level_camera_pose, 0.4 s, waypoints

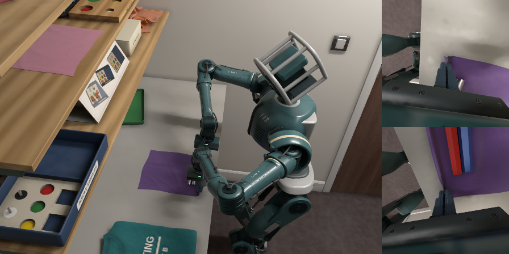R 109 1279 1277, 1 100 -1, -99 1 15, 2. L 77 1279 1085, 0 100 1, -99 0 16, 2. Base. Camera 2166, 2 65 76, 100 -3 0
R527820569501600499401501515002 L519820521500600501401500516002 B500500500

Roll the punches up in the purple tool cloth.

R518814571501600499401501515003 L510814523501600501401500516002
